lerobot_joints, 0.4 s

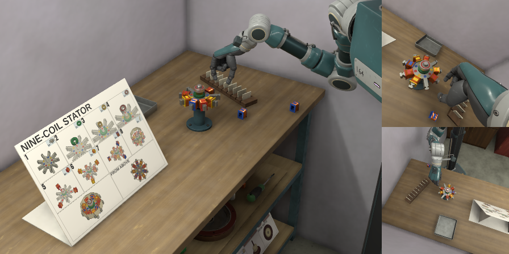R joints -25 25 50 126 30 -83 31, 304 -494 957, 12 10 -99, 62 -78 0, 21, tips 15 22 124, 15 72 126, 7 44 74, -10 41 65, -21 39 60. Torso joints 783. Base. Camera 895 1049 1858, -25 -80 -55, -95 30 -1
{"j1.pos": -25.4, "j2.pos": 24.5, "j3.pos": 49.9, "j4.pos": 126.1, "j5.pos": 29.6, "j6.pos": -83.0, "j7.pos": 30.7, "grip.pos": 22, "thumb_x.pos": 15.3, "thumb_y.pos": 22.1, "thumb_z.pos": 124.3, "index_x.pos": 15.2, "index_y.pos": 72.1, "index_z.pos": 125.8, "middle_x.pos": 6.5, "middle_y.pos": 43.7, "middle_z.pos": 74.0, "ring_x.pos": -9.9, "ring_y.pos": 40.5, "ring_z.pos": 65.2, "little_x.pos": -21.5, "little_y.pos": 38.8, "little_z.pos": 59.7, "t1.pos": 783.2, "forward.pos": 0.0, "left.pos": 0.0, "turn_left.pos": 0.0}

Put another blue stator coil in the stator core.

{"j1.pos": -38.2, "j2.pos": 11.4, "j3.pos": 51.8, "j4.pos": 124.4, "j5.pos": 34.4, "j6.pos": -63.3, "j7.pos": 28.3, "grip.pos": 22, "thumb_x.pos": 15.3, "thumb_y.pos": 21.5, "thumb_z.pos": 124.3, "index_x.pos": 14.7, "index_y.pos": 72.1, "index_z.pos": 125.7, "middle_x.pos": 6.5, "middle_y.pos": 43.9, "middle_z.pos": 73.7, "ring_x.pos": -9.9, "ring_y.pos": 40.5, "ring_z.pos": 65.1, "little_x.pos": -21.2, "little_y.pos": 38.9, "little_z.pos": 59.8, "t1.pos": 783.0, "forward.pos": 0.0, "left.pos": 0.0, "turn_left.pos": 0.0}
